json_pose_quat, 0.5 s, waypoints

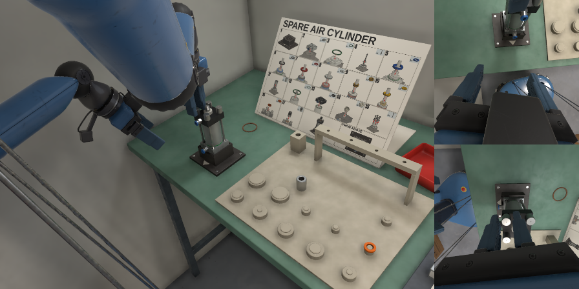R 477 164 972, 0 1 -100, 100 4 0, 24. L 354 205 954, 46 -20 -86, -39 -92 0, 80. Base. Camera -8 -416 1431, 53 58 -61, 64 -75 -15
{"right": {"position": [0.477, 0.164, 0.972], "rotation": [0.001, -0.694, -0.720, -0.004], "gripper": 0.024}, "left": {"position": [0.354, 0.205, 0.954], "rotation": [0.053, 0.946, -0.191, 0.255], "gripper": 0.080}, "base": [0.000, 0.000, 0.000]}

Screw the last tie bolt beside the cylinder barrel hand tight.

{"right": {"position": [0.477, 0.165, 0.975], "rotation": [0.001, -0.677, -0.736, -0.004], "gripper": 0.021}}
